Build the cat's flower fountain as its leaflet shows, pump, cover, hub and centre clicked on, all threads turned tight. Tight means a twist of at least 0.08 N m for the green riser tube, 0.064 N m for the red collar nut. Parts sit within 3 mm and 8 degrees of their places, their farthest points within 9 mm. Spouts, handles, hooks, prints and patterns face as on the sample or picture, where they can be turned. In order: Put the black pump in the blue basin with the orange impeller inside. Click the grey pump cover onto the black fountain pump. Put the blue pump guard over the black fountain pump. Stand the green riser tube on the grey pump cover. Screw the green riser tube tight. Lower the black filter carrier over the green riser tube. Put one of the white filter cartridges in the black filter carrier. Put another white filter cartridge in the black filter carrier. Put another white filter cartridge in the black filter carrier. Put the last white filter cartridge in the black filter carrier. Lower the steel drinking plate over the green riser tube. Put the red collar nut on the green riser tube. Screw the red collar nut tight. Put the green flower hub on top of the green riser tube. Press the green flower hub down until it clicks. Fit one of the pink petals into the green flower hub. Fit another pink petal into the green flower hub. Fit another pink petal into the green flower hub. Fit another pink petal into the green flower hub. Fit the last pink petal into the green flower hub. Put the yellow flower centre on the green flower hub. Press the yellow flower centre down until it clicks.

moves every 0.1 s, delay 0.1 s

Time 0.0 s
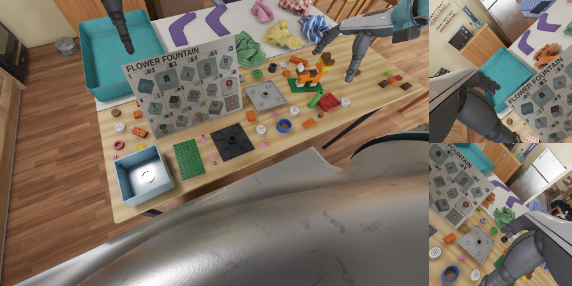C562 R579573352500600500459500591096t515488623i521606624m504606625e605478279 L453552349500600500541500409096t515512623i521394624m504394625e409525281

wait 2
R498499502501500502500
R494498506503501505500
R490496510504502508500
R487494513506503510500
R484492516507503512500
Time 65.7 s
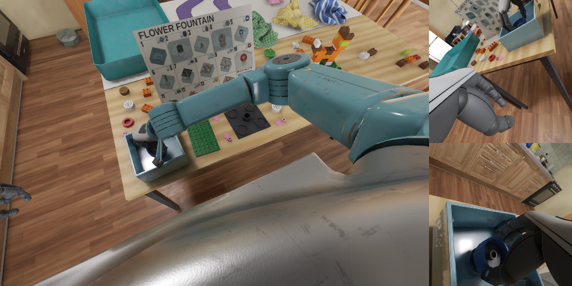C562 R452626317503600505407501536052t516513624i524580626m507579625e542567330 L373616270500600500456500410010t515471624i515436626m507457574e376535188

R500506500
R500506500
R500506500
R500506500
R500506500
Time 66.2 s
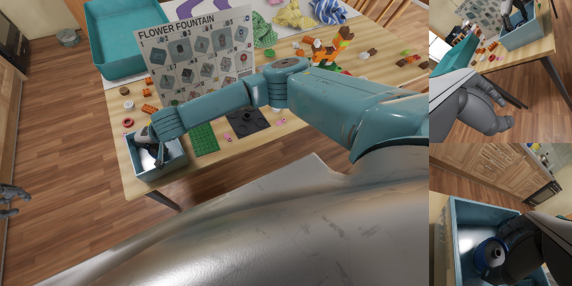C562 R452629317503600505407501536052t516513624i524580626m507579625e542569329 L373616270500600500456500410010t515471624i515436626m507457574e376535188

R500506500
R500506500
R500506500
R500505500
R500503500
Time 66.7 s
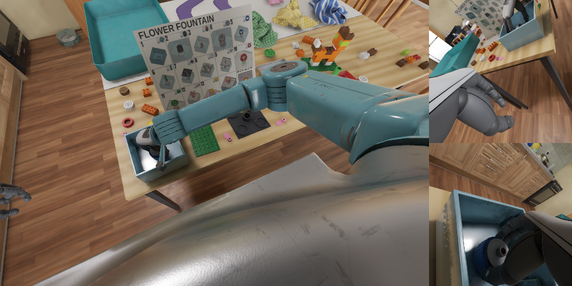C562 R452632317503600505407501536052t516513624i524580626m507579625e542571328 L373616270500600500456500410010t515471624i515436626m507457574e376535188

hold
hold
R500501500t500513499i499494499m500493499 L500492500
Rt500504500i500498500m500498500 L500484500
Rt500499500i500501500m500501500 L500475500
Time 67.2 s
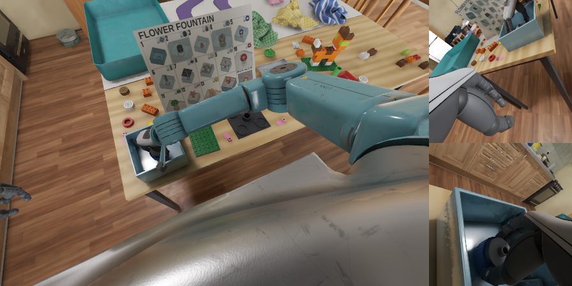C562 R452633317503600505407501536052t516512625i524579626m507579625e542571328 L373614270500600500456500410010t515471624i515436626m507457574e376534187

R500499500t500499500i500502500 L500472500
R501487500t500499500i500502500m500502500e499490505 L500474500
R501473501t500498500i500503500m500502500 L501480500
R506463504t500495500i500506500m500506500 L500488500
R512461508
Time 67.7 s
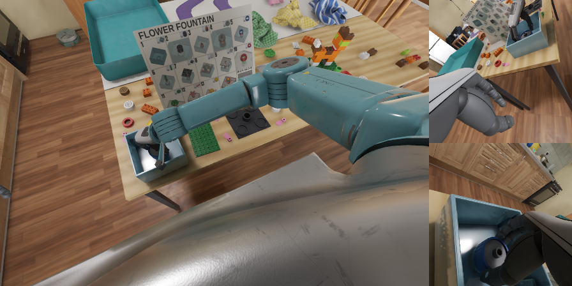C562 R452626317503600505407501536058t516510625i524583626m507582625e543566331 L373602270500600500456500410010t515471624i515436626m507457574e377530184

R522467515t500497500
R532475520
R540479525e543479510
R543479528e547476507
R545479529
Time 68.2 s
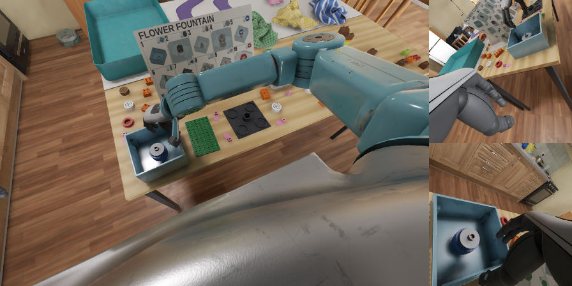C562 R468610327503600506407501536066t516506625i524587626m507587625e562555336 L373602270500600500456500410010t515471624i515436626m507457574e377530184

R543480528
R537484523
R529487518
R516492511
hold
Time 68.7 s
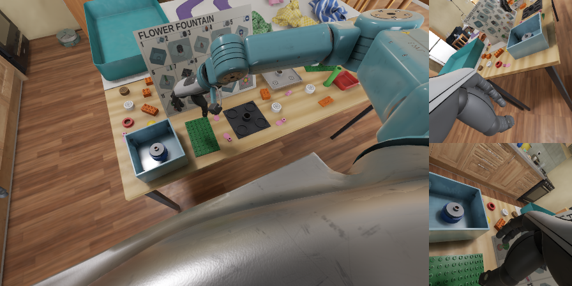C562 R487602339503600506407501536066t516506625i524587626m507587625e581547334 L373602270500600500456500410010t515471624i515436626m507457574e377530184

hold
R500501500
hold
R500506500e500513499 L500505500e500504501
R499514500e500530499 L500513500e499509502
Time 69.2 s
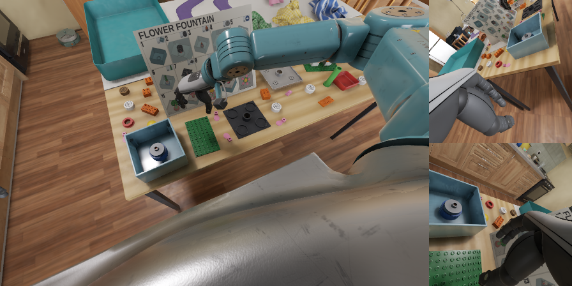C562 R487602339503600506407501536066t516506625i524587626m507587625e581549334 L373602270500600500456500410010t515471624i515436626m507457574e377531185

R500522500e499543498 L500522501e499514503
R500527501e499547497 L500527501e498517505
R500526500e499544497 L500526500500500500500e498517504
R500523500e498538499 L500523500e499515503
R500522500e498537500 L499521500e499515503
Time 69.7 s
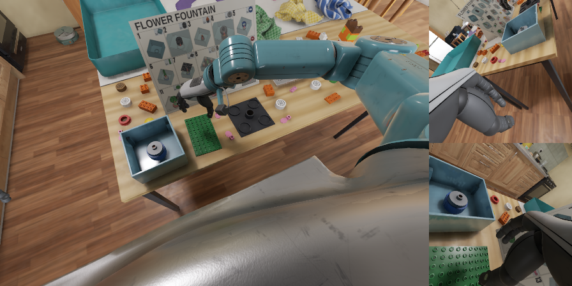C562 R489604336503600505407501536066t516506625i524587626m507587625e583561329 L374604266500600500456500410010t515471624i515436626m507457574e378528183

R500521500e497539499 L500520500e500515503
R500516499e497537500 L500516500e501513501
Re496528499 L500508499
hold
hold
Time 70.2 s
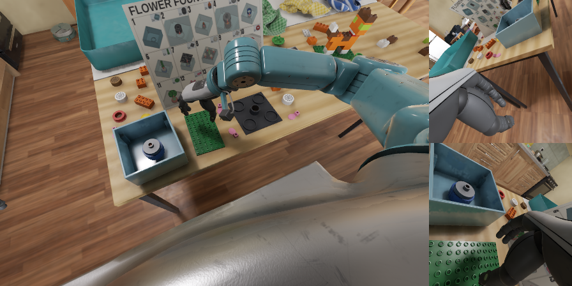C562 R490601332503600505407501536066t516506625i524587626m507587625e583566325 L376601262500600500456500410010t515471624i515436626m507457574e380523180

hold
hold
R512500506500503500500t500501500m500499500
R526498512500507500500t500506500i500494500m500493500
R538496517500510500500t500512500i500489500m500488500
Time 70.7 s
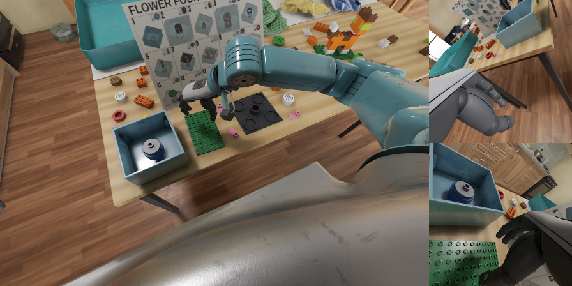C562 R494601334503600506408501539066t516506625i524587626m507587625e588565324 L376601262500600500456500410010t515471624i515436626m507457574e380523180

R545495521500511500500i500489500m500488500
R549495522499512500500t499511500i500488500m500489500
R550494523499513500500t499508500i500494500m500495500
R550494523500513500500t500503500i500495500m500497500
R549494523500513500500
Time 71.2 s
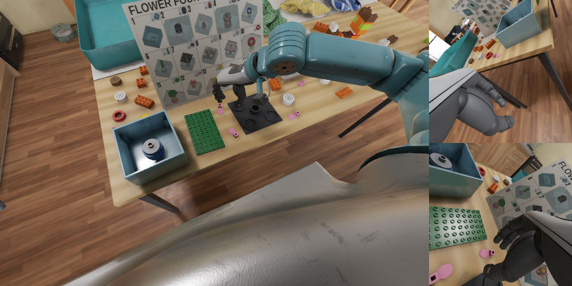C562 R518598345504600504418501557036t515521625i524572626m507571625e609552313 L376601262500600500456500410010t515471624i515436626m507457574e380523180

R549494523500513501500t500503499i499496499m500497499
R550495523499514501500t500502500i500499500m500499500
R551495523499514500500t500505499i500498499m500498499
R550495523500513500500t500501500i500501500m500501500
R550494523500513500500
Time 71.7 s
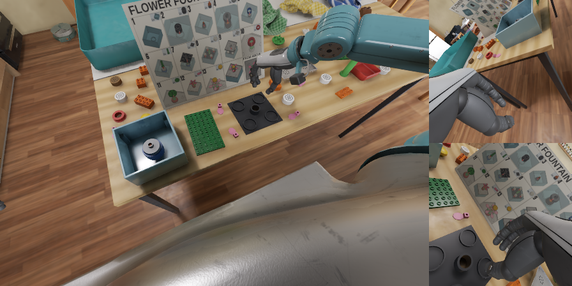C562 R544595357504600502435501576030t515524624i524569625m507569625e622536301 L376601263500600500456500410010t515471624i515436626m507457574e380523180

R550494523500513500500m500501501
R550495522500513500500t500499500
R550495522500513500500
R550494523500513501500
R550495523500513501500
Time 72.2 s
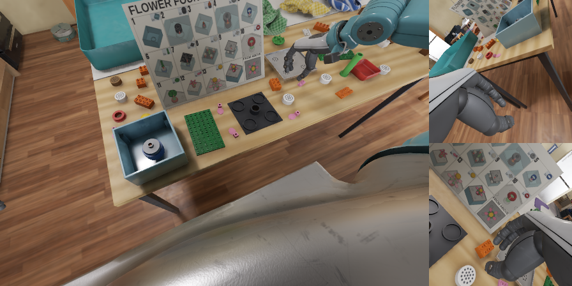C562 R571592369503600501454500589031t515524624i524570625m507570625e626525292 L376601263500600500456500410010t515471624i515436626m507457574e380523180

R550495523500513500500e502498495
R549494523500513500500
R549494523500513500500
R550495522500513500500
R550495523500513500500
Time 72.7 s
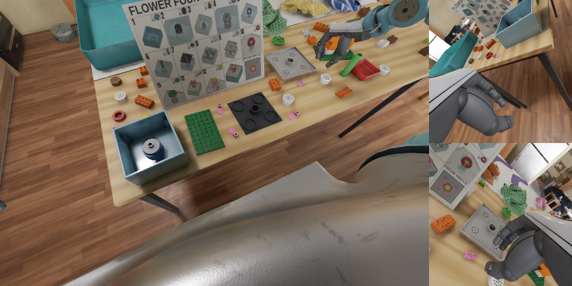C562 R597589381502600500476500597031t515524624i524570625m507570625e627525292 L376601263500600500456500410010t515471624i515436626m507457574e380524180

R550495523500513500500
R549494523500513500500
R549494522500513500500
R547497521501512500500
R542502519501511500500
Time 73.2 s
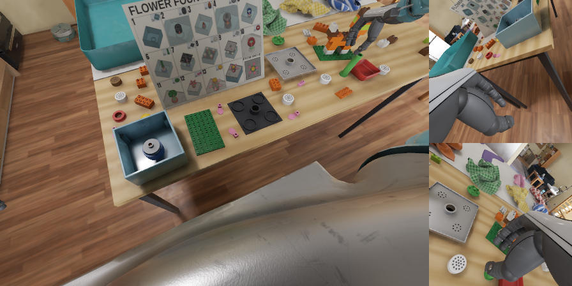C562 R623586393500600499500501600031t515524624i524570625m507570625e624532298 L376601263500600500456500410010t515471624i515436626m507457574e380524180

R531511514500508500500
R519519509500505499500
R509515504
hold
hold
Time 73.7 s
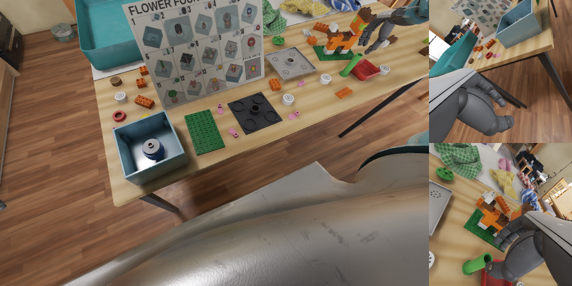C562 R635592398500600500510500600031t515524624i524570625m507570625e620538304 L376601263500600500456500410010t515471624i515436626m507457574e380523180

R500500500500501500500
hold
R499500500500500500500
hold
R500500500
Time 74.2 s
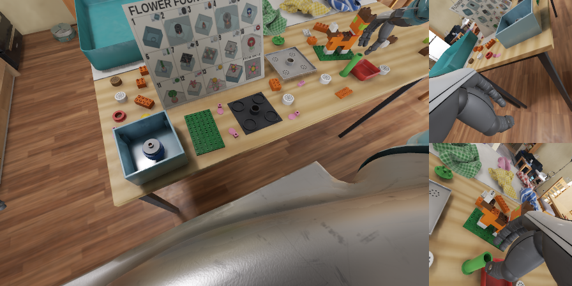C562 R635592398501600500510500599031t515524624i524570625m507570625e621538303 L376601263500600500456500410010t515471624i515436626m507457574e380523180

R500501500
R500508501
R500516501
R500521501
R500522500
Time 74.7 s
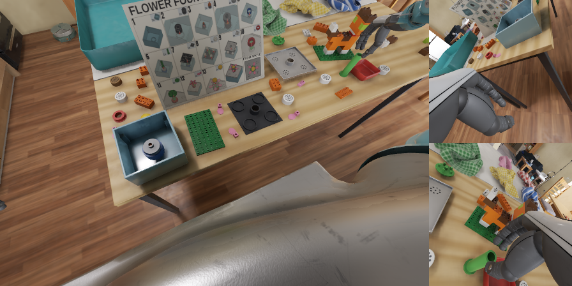C562 R635597398500600500510500599031t515524624i524570625m507570625e620540304 L376601263500600500456500410010t515471624i515436626m507457574e380524180

R500522500
R501521500
R500521500
R500519500
R500512500
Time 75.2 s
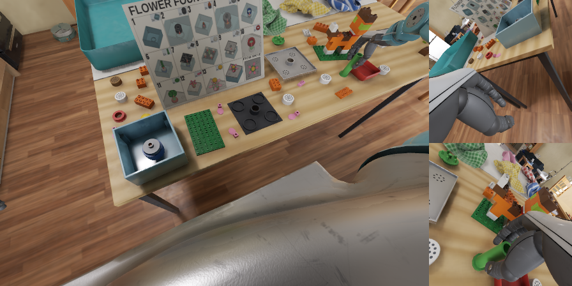C562 R635608398500600500510500599031t515524624i524570625m507570625e618545306 L376601263500600500456500410010t515471624i515436626m507457574e380524180

R500504500
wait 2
Rt500502500i500498500m500497500
R500501500t500504500i500496500m500495500
Rt500504500m500495500
Rt500504500i500496500m500494500
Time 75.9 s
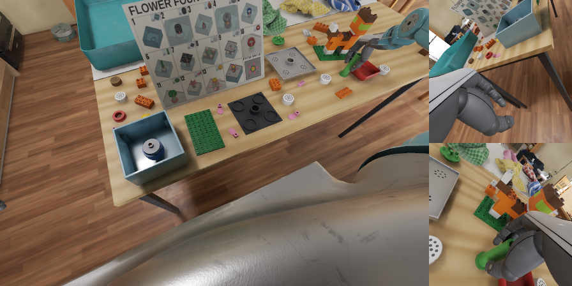C562 R635610398501600500510500599026t515526624i524567625m507567626e618545306 L376601263500600500456500410010t515471624i515436626m507457574e380524180

Rt500504500i500496500m500494500
Ri500496500m500494500
Rt500499500i500496500m500499499
R500498500i500496500m500500499
R500486500i500498500
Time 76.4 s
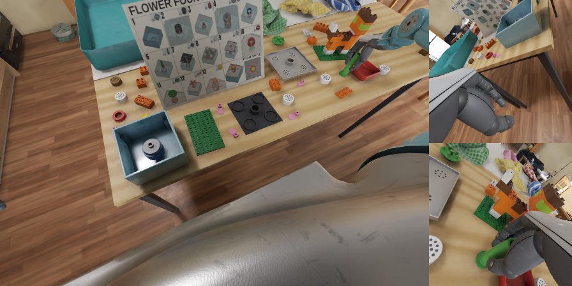C562 R635610398500600500510500599020t515527624i524562625m507562626e618545306 L376601263500600500456500410010t515471624i515436626m507457574e380524180

R500473500t500508498m500496499
R496462498500498500500t501513497i499497499m499493498
R491461495500495501500t501509498i499498499m500495499
R482472491500491500500t501508498i499497498m500495498
R473486487500487500500t500509498i499496498m500494498
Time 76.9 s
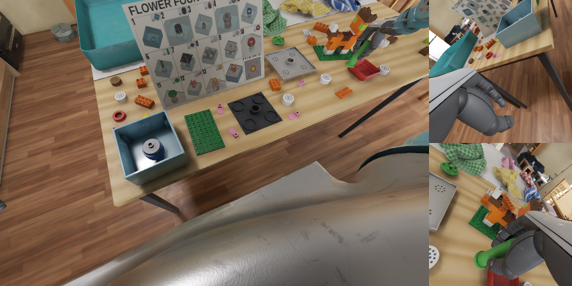C562 R632594397500600500506500600017t516529624i524562625m506561625e622536301 L376601263500600500456500410010t515471624i515436626m507457574e380523180

R466495484500483500500t500511498
R463498482500481501500t500512497i499495499m499493498
R462499480500481501500t500514496i499494498m499493497
R461498480500480501500t500515495i499493498m500492496
R461498481499480500500
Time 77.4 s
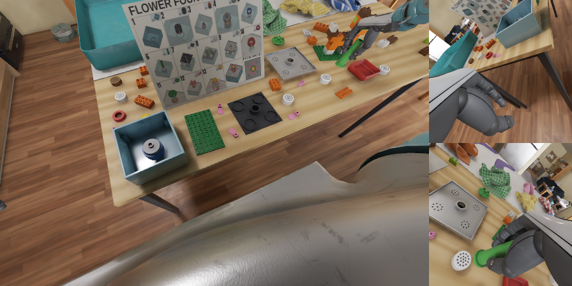C562 R614592388501600500474500597016t516530624i523562625m506560625e626527294 L376601263500600500456500410010t515471624i515436626m507457574e380524180

R461498481499480500500t500514496
R461498481500480501500m499492497e502498495
R461498481500480501500e502501495
R461498481500481500500
R461498481499481500500
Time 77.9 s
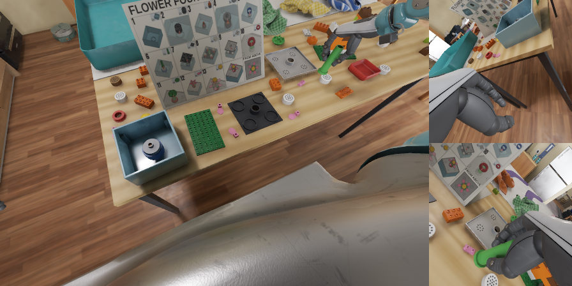C562 R593590377501600501441500581016t516530624i523561625m506560625e627525292 L376601262500600500456500410010t515471624i515436626m507457574e380523180

R461498481499480501500
R461498481500480501500
R461498481500481500500
R461498481500481500500
R461498481500480501500
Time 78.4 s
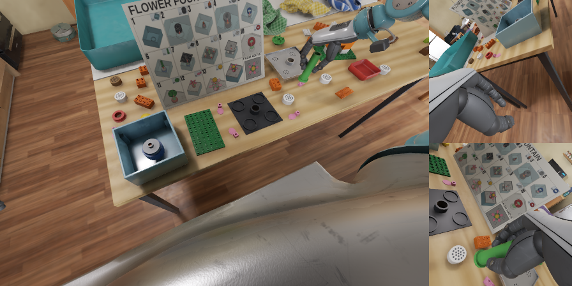C562 R573589367501600501417500556016t516530624i523561625m506560625e626528294 L376601262500600500456500410010t515471624i515436626m507457574e380523180

R461498481499480501500
R461498481499481500500
R461498481500481500500t499514496
R461498481500480500500
R462498481500480500500
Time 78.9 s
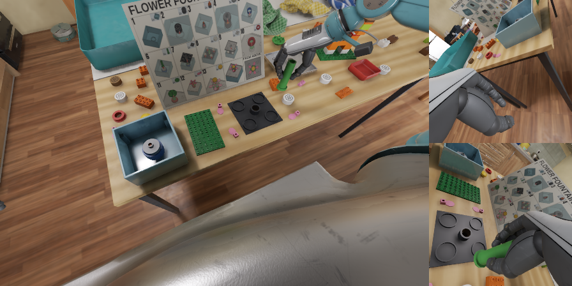C562 R552588357500600501403500523016t516530624i523561625m506560625e622536302 L376601262500600500456500410010t515471624i515436626m507457574e380523180

R461498481500481500500
R461498481499481500500
R461498481499481501500
R461498481500480501500e475518524
R461498481500480500500
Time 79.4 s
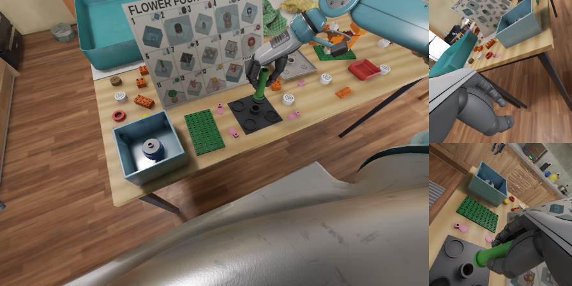C562 R532587347500600500401500487016t515530624i523561625m506560625e611547313 L376601262500600500456500410010t515471624i515436626m507457574e380523180

R461497481500481500500
R461498481500481500500
R462498481500481500500
R461498481500481500500
R461498481500480501500
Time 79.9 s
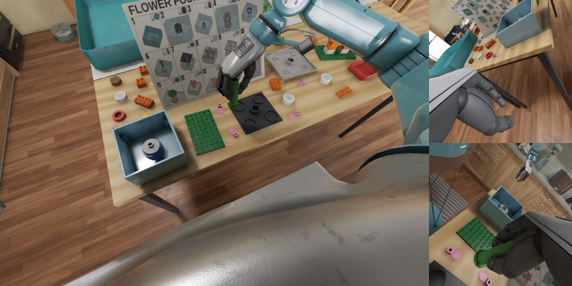C562 R511586337500600501412501453016t515530624i523561625m506560625e592555326 L376601262500600500456500410010t515471624i515436626m507457574e380523180

R461498481500480501500
R461498480500481500500
R461498480500481500500e452500513
R461498481500481500500
R462498481500481500500
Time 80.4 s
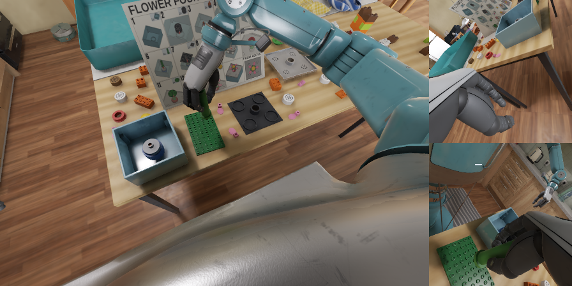C562 R490585327500600501434500425016t515530624i523561625m506560625e567557333 L376601262500600500456500410010t515471624i515436626m507457574e380523180

R462498481500481500500
R461498481500480501500
R461498481500480501500
R461500480500481500500t499514496i500495499m500491496
R462501481501482500500
